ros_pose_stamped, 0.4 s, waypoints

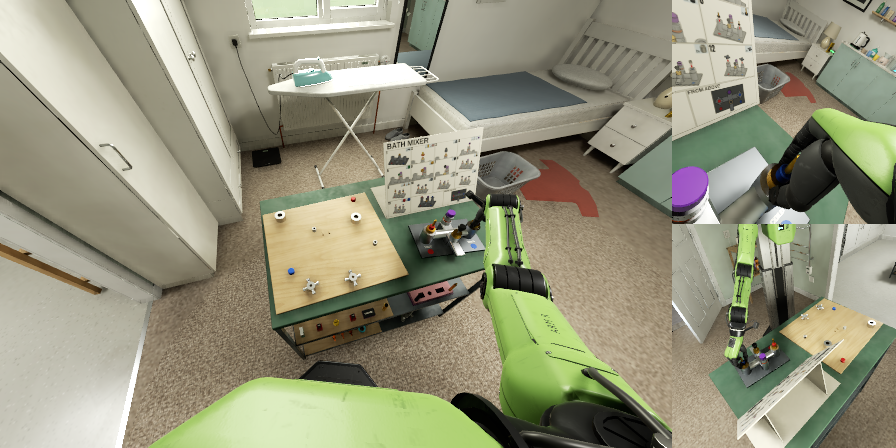R 666 -461 86, 10 8 -99, 64 -77 0, 15, tips 14 25 125, 15 64 126, 7 45 69, -10 41 62. Base. Camera 124 6 734, 60 5 -80, 9 -100 0
pose: {position: {x: 0.6659, y: -0.4610, z: 0.0862}, orientation: {x: -0.938, y: -0.340, z: -0.060, w: 0.020}}
gripper: {position: 0.0150}
thumb: {thumb_x: 0.0136, thumb_y: 0.0246, thumb_z: 0.1247}
index: {index_x: 0.0153, index_y: 0.0642, index_z: 0.1263}
middle: {middle_x: 0.0066, middle_y: 0.0450, middle_z: 0.0687}
ring: {ring_x: -0.0099, ring_y: 0.0413, ring_z: 0.0615}
base: {forward: 0.0000, left: 0.0000, turn_left: 0.000}

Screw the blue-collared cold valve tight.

pose: {position: {x: 0.6657, y: -0.4612, z: 0.0849}, orientation: {x: -0.939, y: -0.339, z: -0.059, w: 0.021}}
gripper: {position: 0.0198}
thumb: {thumb_x: 0.0042, thumb_y: 0.0224, thumb_z: 0.1247}
index: {index_x: 0.0251, index_y: 0.0670, index_z: 0.1262}
middle: {middle_x: 0.0066, middle_y: 0.0450, middle_z: 0.0679}
ring: {ring_x: -0.0099, ring_y: 0.0413, ring_z: 0.0616}
